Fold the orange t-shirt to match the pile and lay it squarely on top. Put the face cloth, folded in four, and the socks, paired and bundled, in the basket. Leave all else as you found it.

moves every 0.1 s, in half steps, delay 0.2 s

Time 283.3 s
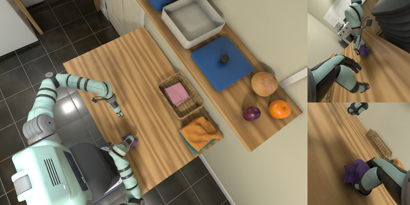C571 R484801284500600500565500576016t513527603i517556604m504557604e497772197 L464778325500600500433500574040t512487604i518435605m503434605e378738355

Rt500497501i500502501m500500501
Rt500494501i500505501m500504501
Rt500489501i500508501m500507501
R500498497t500489500i500509500m500508500
Rt499490500i500508500m500508500
Ri500505500m500506500
Rt500498500i501504500
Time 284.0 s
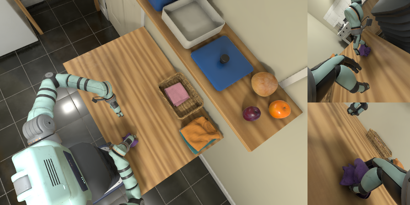C571 R484801284500600500565500576035t513516604i517564605m504563605e497772197 L464779325500600500433500574040t512487604i518435605m503434605e378738355

hold
Rt500502500i500501500m500501500
R499500498t501513499i499492500m500497500
Rt502523495i499484498m500493499
Rt503529491i499479496m500490498
R499498496t502523491i500482495m500489497
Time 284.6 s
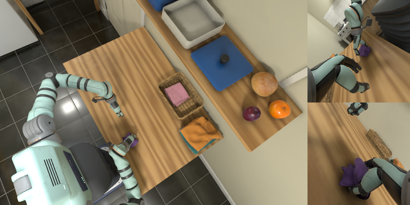C571 R484801284500600500565500576034t513519604i517565605m504565605e497772197 L464778325500600500433500574040t512487604i518435605m503434605e378738355

Rt501512496i500490497m500492498
R499498498t500503500i500494499m500496500
Rt500500502i500496500m500499501
R499500498t499498502i500498500
Rt499498502m500499501
Rt499498501i500500501
